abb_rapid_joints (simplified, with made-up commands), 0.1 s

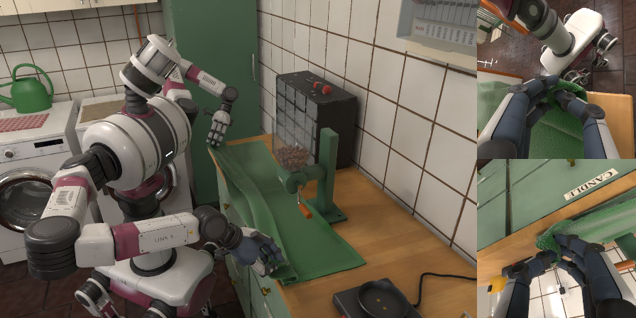R joints 114 53 72 110 -101 -40 -48, 645 -150 939, 49 44 -75, -44 87 22, 3, tips 0 -7 143, 23 6 145, 0 13 147, -23 5 145. L joints 72 145 86 130 -40 -80 -88, 118 403 937, -2 -72 -69, -59 56 -58, 3, tips 0 5 142, 23 -6 145, 0 -15 147, -23 -5 144. Torso joints 153. Camera 920 -774 1640, -43 76 -49, 88 47 -6
T_ROB_R: MoveAbsJ [113.8,52.6,71.9,110.5,-101.3,-39.8,-47.9], v10, fine, tool0;
T_ROB_R: g_MoveTo 2.5;
T_ROB_R: Set_thumb [0.0,-6.9,142.8];
T_ROB_R: Set_index [23.0,6.3,145.1];
T_ROB_R: Set_middle [0.0,13.4,147.2];
T_ROB_R: Set_ring [-23.0,5.4,144.6];
T_ROB_L: MoveAbsJ [72.1,145.5,85.8,130.5,-40.0,-80.3,-88.4], v10, fine, tool0;
T_ROB_L: g_MoveTo 2.6;
T_ROB_L: Set_thumb [0.0,5.0,142.0];
T_ROB_L: Set_index [23.0,-5.6,144.9];
T_ROB_L: Set_middle [0.0,-15.4,147.3];
T_ROB_L: Set_ring [-23.0,-5.4,144.4];
Set_torso [153.3];

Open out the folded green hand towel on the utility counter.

T_ROB_R: MoveAbsJ [112.9,60.0,71.0,117.1,-107.0,-36.6,-47.0], v300, fine, tool0;
T_ROB_R: g_MoveTo 0.0;
T_ROB_R: Set_thumb [0.0,1.9,138.7];
T_ROB_R: Set_index [23.0,3.4,143.8];
T_ROB_R: Set_middle [0.0,2.3,143.2];
T_ROB_R: Set_ring [-23.0,3.5,143.6];
T_ROB_L: MoveAbsJ [63.9,146.7,78.9,131.1,-34.1,-76.4,-104.0], v400, fine, tool0;
T_ROB_L: g_MoveTo 0.3;
T_ROB_L: Set_thumb [0.0,-1.1,139.1];
T_ROB_L: Set_index [23.0,-4.2,144.5];
T_ROB_L: Set_middle [0.0,-4.2,144.1];
T_ROB_L: Set_ring [-23.0,-3.9,143.8];
